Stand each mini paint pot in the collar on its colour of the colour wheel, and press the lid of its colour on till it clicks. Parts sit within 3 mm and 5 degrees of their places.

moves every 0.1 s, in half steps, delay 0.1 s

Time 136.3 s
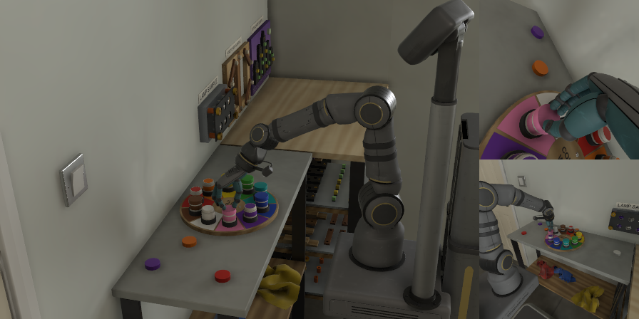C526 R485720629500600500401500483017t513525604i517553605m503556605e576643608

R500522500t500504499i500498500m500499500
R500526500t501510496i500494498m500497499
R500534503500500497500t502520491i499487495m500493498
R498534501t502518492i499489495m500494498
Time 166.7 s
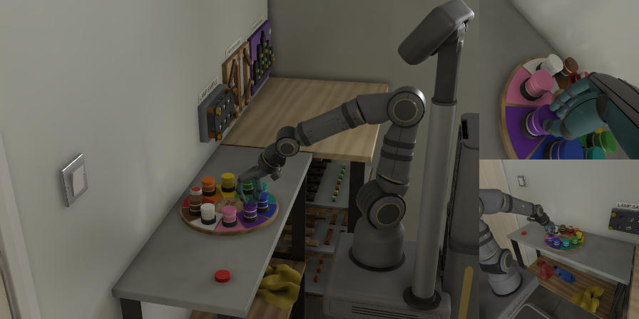C526 R499720634500600500406500534013t513526604i518551605m503553605e596644611

R500520503i500502501
R501526502i500504501
R501534502t500496501i500504501m500502501
R501534502t499496501i500505501
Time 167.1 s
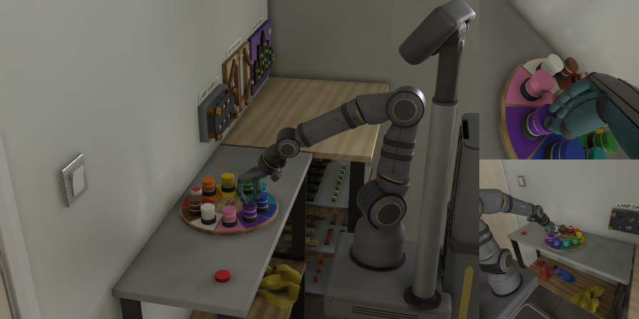C526 R499720634499600500406499534008t513530604i518549605m503551605e595644611

Rt499495502i500505501
Rt499494502m500503501
Ri500506502
Rt499493503m500503502
R500530503t499488503i501511502m500507502
R500512503t499486503i501512502m500508502
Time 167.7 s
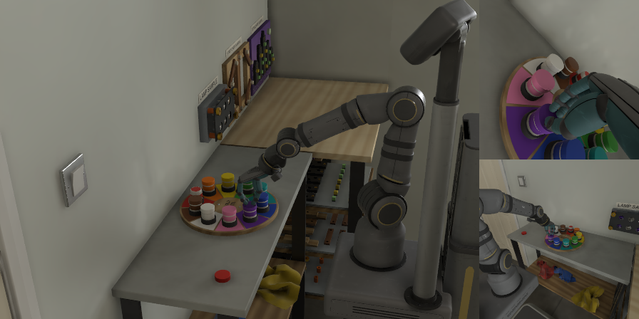C526 R499720634499600499406499534008t513530603i517550605m503551604e595644611

R499492498t499486502
R494478484502496499500t499479501i500516500m500512501
R491468464502492499500t499474499i500518499m500517500
R480470431500484500500t500484499i500513499m500515499
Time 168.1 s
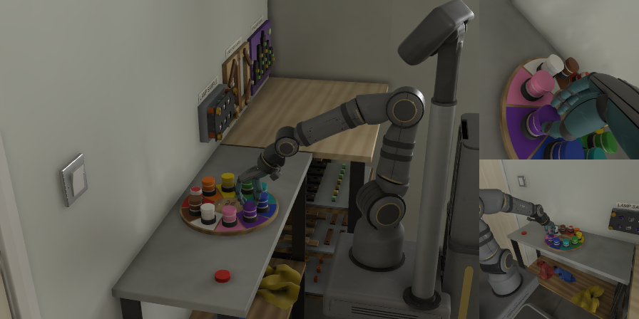C526 R499719633500600500406500534029t512519606i518562606m503559606e596644611

R471482405500478500500t500494499i500506500m500509499
R464490384500472500500t501501500i499500500m500502500
R462496376500470500500
R463498370500470500500i500499500m500499500
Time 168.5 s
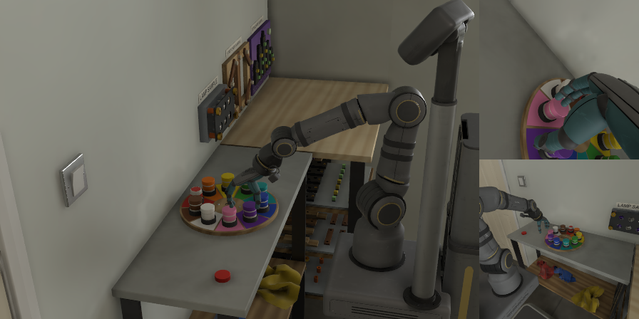C526 R495715619500600500403500523056t512505605i518573605m503573605e595644610

R463500370498470501500t500501500
R463502370498468501500
R461506371498468501500
R462516376498470501500
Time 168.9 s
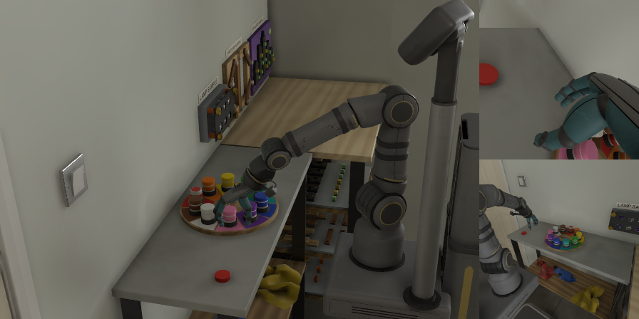C526 R488715596500600501400500504053t513506605i518572605m503572605e588643608

R465528386497472500500
R473542411499478498500
R481550436500484500500
R490546466
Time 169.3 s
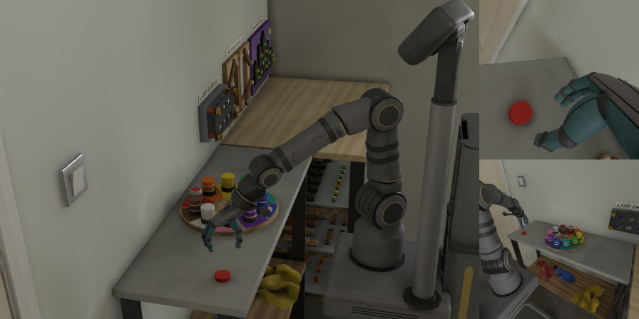C526 R482719575500600500401500487053t513506605i518572605m503572605e577643603

R496536485498496501500
R499520498
hold
R500502503
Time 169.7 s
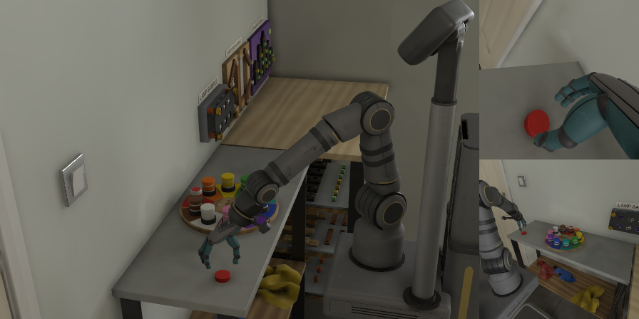C526 R481726570500600500401500483053t513506605i518572605m503572605e572644600

hold
hold
R500518503
R500538503
R500548503
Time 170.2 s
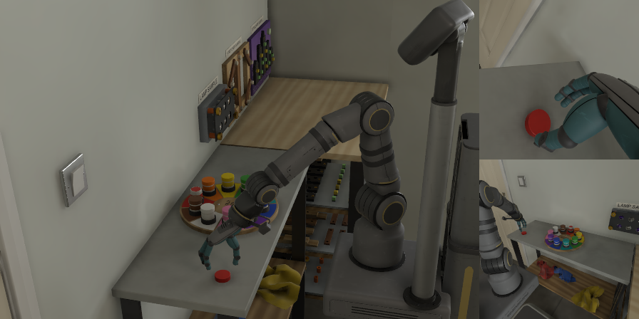C526 R481727570500600500401500483053t513506605i518572605m503572605e572644600

R498542501
R500528500
R501516502t500502500i500497500m500497500
Rt500508500i500492500m500492500
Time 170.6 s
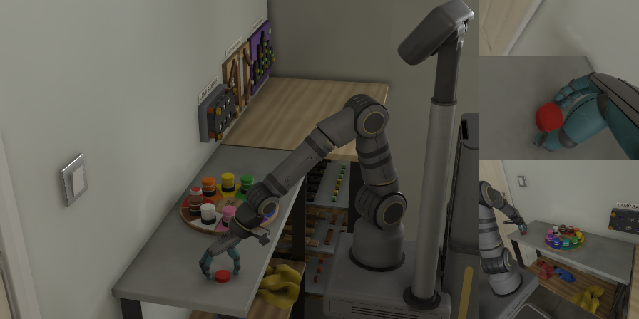C526 R481734570500600500401500483053t513506605i518572605m503572605e568644598

R500504503t500511500i500488500m500488500
Rt500511500i500489500m500488500
R498500501t500507499i500495499m500498499
R498488501t502524494i499487497m500495498
